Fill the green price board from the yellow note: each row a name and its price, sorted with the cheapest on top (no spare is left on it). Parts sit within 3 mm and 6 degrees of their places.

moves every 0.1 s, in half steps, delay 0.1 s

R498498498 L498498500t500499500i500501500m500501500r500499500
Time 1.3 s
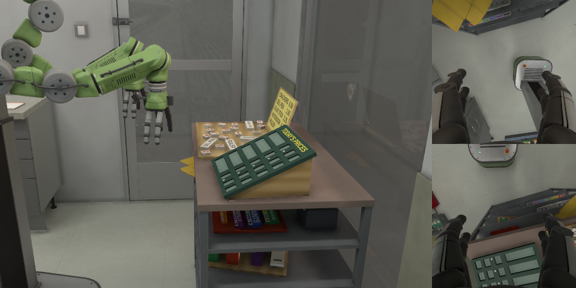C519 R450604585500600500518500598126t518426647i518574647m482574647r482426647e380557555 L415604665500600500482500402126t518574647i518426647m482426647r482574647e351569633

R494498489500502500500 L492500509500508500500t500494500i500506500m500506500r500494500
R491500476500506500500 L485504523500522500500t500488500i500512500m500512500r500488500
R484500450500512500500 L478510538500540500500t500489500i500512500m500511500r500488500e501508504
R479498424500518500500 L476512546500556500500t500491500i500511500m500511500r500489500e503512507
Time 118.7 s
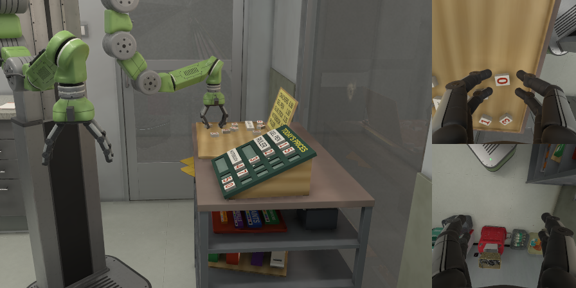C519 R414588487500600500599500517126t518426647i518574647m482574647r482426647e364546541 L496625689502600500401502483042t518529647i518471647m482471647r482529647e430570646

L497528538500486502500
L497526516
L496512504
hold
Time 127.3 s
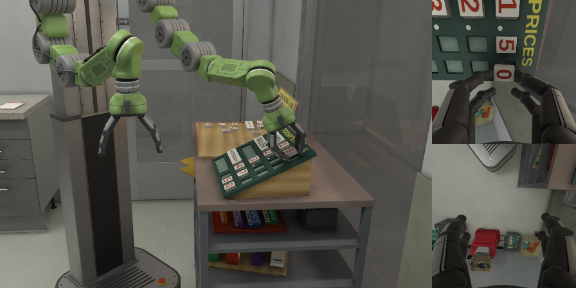C519 R443588505500600500599500516126t518426647i518574647m482574647r482426647e393546560 L556604542542591506590458512032t518524647i518476647m482479646r482522647e482540600

hold
hold
hold
hold
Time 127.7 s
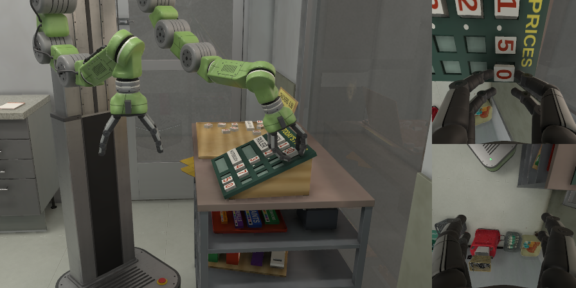C519 R443588505500600500599500516126t518426647i518574647m482574647r482426647e393546560 L556604543542590506590457513032t518524647i518476647m482479646r482522647e482541600

L500502504
L502502506
hold
L498498504
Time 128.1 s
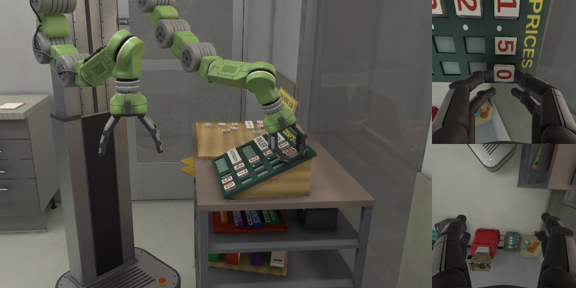C519 R443588505500600500599500516126t518426647i518574647m482574647r482426647e393546560 L557605543542590506590457513032t518524647i518476647m482479646r482522647e482541600

hold
hold
L502502502
L506506504
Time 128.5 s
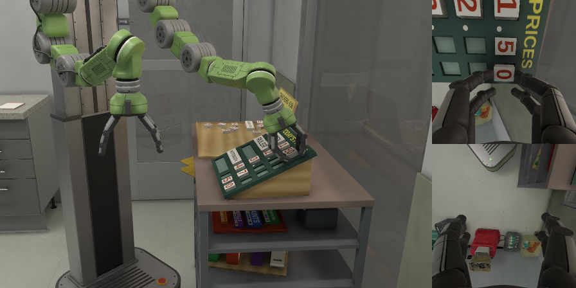C519 R443588505500600500599500516126t518426647i518574647m482574647r482426647e393546560 L556605543542590506590457513032t518524647i518476647m482479646r482522647e482541600

L506510504
L504510504
L502504504498500500500
hold
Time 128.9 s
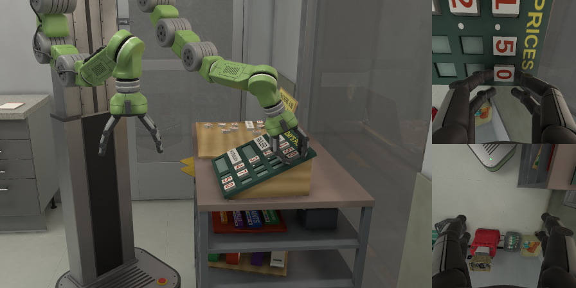C519 R443588505500600500599500516126t518426647i518574647m482574647r482426647e393546560 L558607543542590506590457513032t518524647i518476647m482479646r482522647e483540600

L498500504
hold
Lt500499500i500502500
Li500501500
Lt500501500i500499500
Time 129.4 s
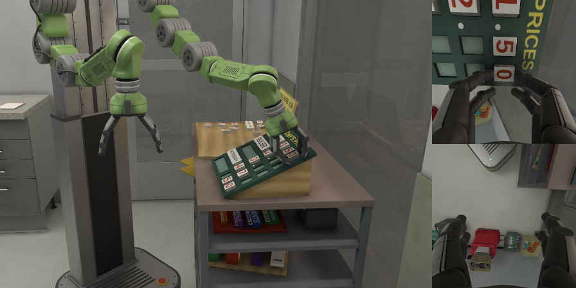C519 R443588505500600500599500516126t518426647i518574647m482574647r482426647e393546560 L558607543542591505590458513032t518524647i518476647m482479646r482522647e483540600

Lt500501500i500498500m500498500r500502500
Lt500502500i500497500m500497500r500503500
Lt500502500i500496500m500496500r500504500
Lt500504500i500495501m500496500r500504500
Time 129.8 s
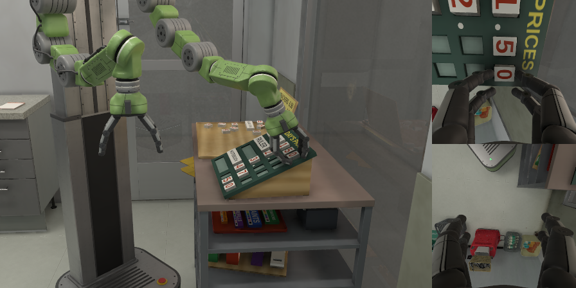C519 R443588505500600500599500516126t518426647i518574647m482574647r482426647e393546560 L558607543542591505590458513034t518526647i518475646m482477646r482523647e483540600

Li500495501
Li500495501m500499500
Lt500499500
Lt500501500i500494500m500497500r500503500
L496498502
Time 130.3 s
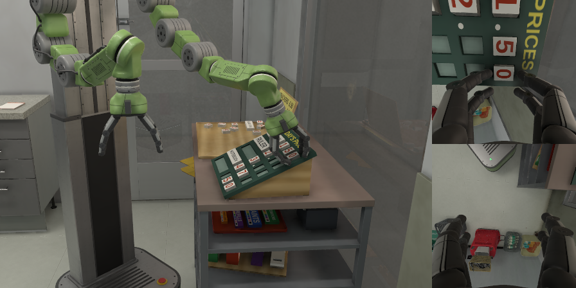C519 R443588505500600500599500516126t518426647i518574647m482574647r482426647e393546560 L558607543542591505590458513042t518529647i518471647m482474646r482527647e483540600

L494494502i500495500
L490482500500500500500i500498500
L486470504t500499500i500503500r500499500
L483460527t500496499i500505499m500504499r500495499
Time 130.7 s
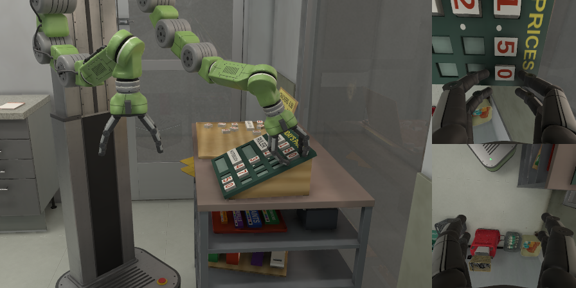C519 R443588505500600500599500516126t518426647i518574647m482574647r482426647e393546560 L557606543542591505590458513048t518530647i518466647m482471646r482529647e483541600

L480458557500500502500t500492498i500510498m500510498r500489498
L483464587500500504500t500500499i500502500m500500501r500501500
L486474609500502506500t500503501
L490484618500502508500t500504501
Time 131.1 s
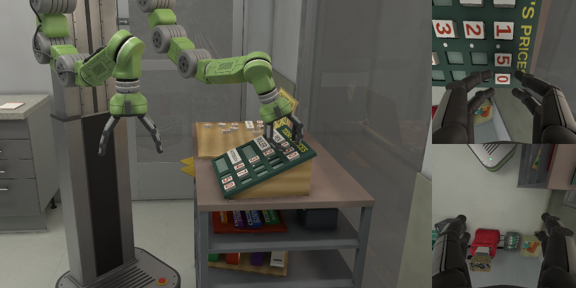C519 R443588505500600500599500516126t518426647i518574647m482574647r482426647e393546560 L554598552541591505590459513035t518525646i518474646m482476645r482523646e478548609

L492488618502502510500e480522571
L492494618502500510500m500499500
L490498618502500508500
L490500618500502508500
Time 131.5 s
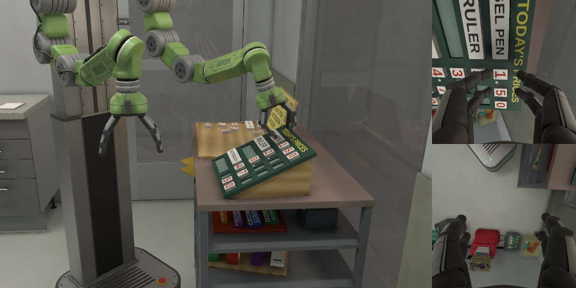C519 R443588505500600500599500516126t518426647i518574647m482574647r482426647e393546560 L551596576536593504593464511041t518529647i518471646m482472647r482529647e473554624

L490500618500502508500
L492504618502502508500
L492506618502502508500
L490508618500502510500
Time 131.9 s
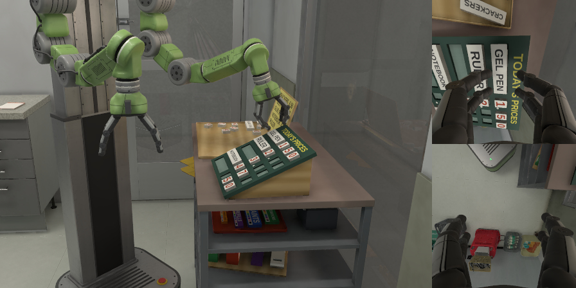C519 R443588505500600500599500516126t518426647i518574647m482574647r482426647e393546560 L549596599531595503594469510041t518529647i518471646m482471647r482529647e467558637

L490510618500502510500
L490512616502502508500
L492512616502500508500
L490512614500500508500
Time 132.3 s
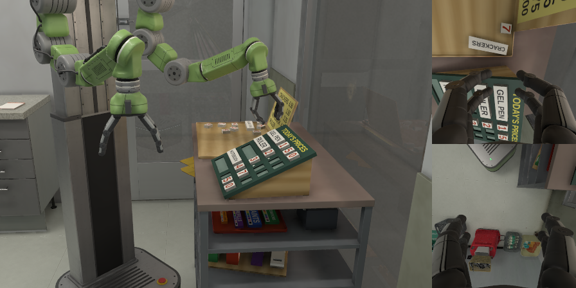C519 R443588505500600500599500516126t518426647i518574647m482574647r482426647e393546560 L548598623525597502596475508041t518529647i518471646m482471647r482529647e462560646

L490514614500502508500
L490516614500502508500
L490516614502502508500
L490518612502502508500
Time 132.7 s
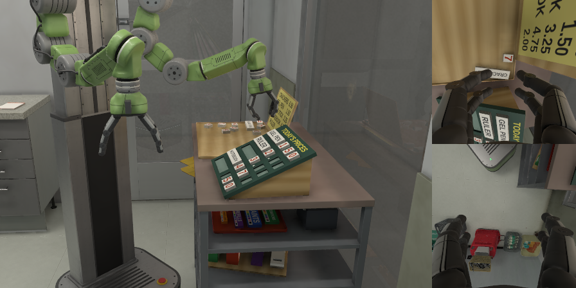C519 R443588505500600500599500516126t518426647i518574647m482574647r482426647e393546560 L546601647520598502598480507041t518529647i518471646m482471647r482529647e459560652

L490520612502502508500
L492520612500502506500
L490522612500502506500
L490524612500502508500
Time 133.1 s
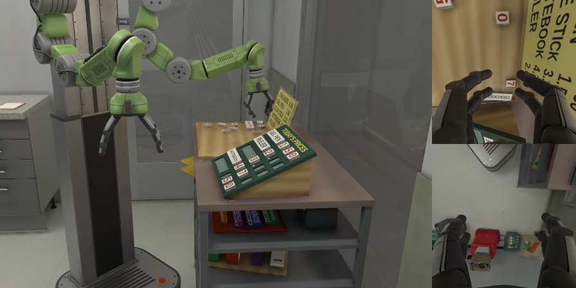C519 R443588505500600500599500516126t518426647i518574647m482574647r482426647e393546560 L544606670514599501599486505041t518529647i518471646m482471647r482529647e461560657

L490524612500502508500
L490526612502502508500
L490526610502502508500
L490530608500502508500
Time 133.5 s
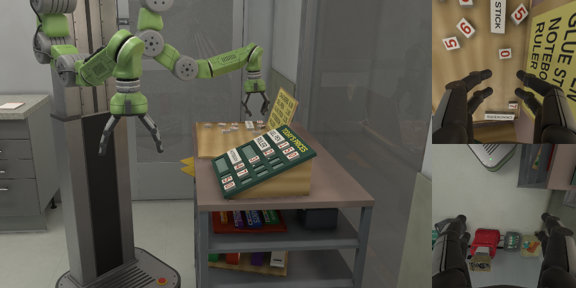C519 R443588505500600500599500516126t518426647i518574647m482574647r482426647e393546560 L542611693509600500600491504041t518529647i518471646m482471647r482529647e466559664

L490530610500502506500
L490534608500502506500
L492538604502502506500
L491540590502502506500
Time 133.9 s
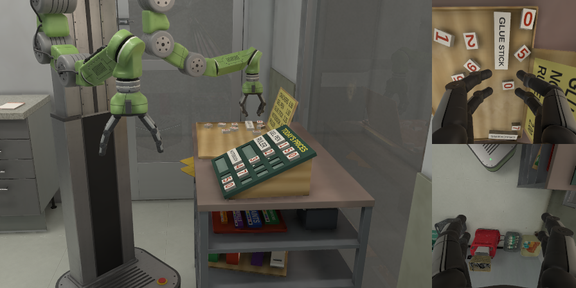C519 R443588505500600500599500516126t518426647i518574647m482574647r482426647e393546560 L540618716503600499600497502041t518529647i518471646m482471647r482529647e473556674

L493540574
L494540546
L497538522
L498524506502500500500
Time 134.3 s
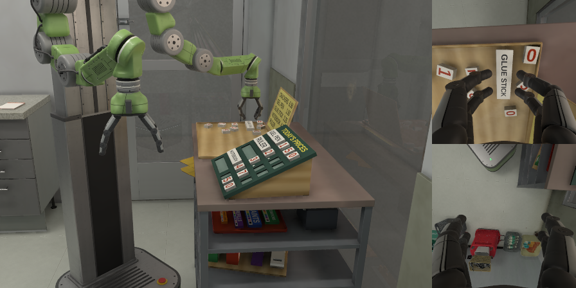C519 R443588505500600500599500516126t518426647i518574647m482574647r482426647e393546560 L539627731500600499600500501041t518529647i518471646m482471647r482529647e479553684

hold
hold
hold
hold
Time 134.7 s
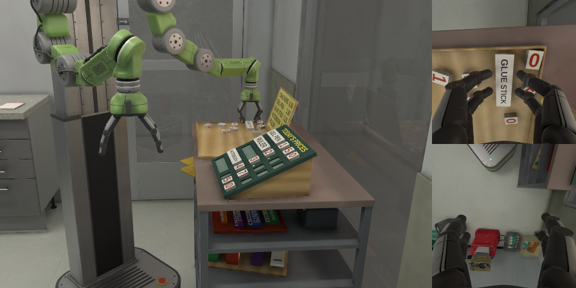C519 R443588505500600500599500516126t518426647i518574647m482574647r482426647e393546560 L539630732500600500600500501041t518529647i518471646m482471647r482529647e480554685

hold
L496498498
hold
hold
hold
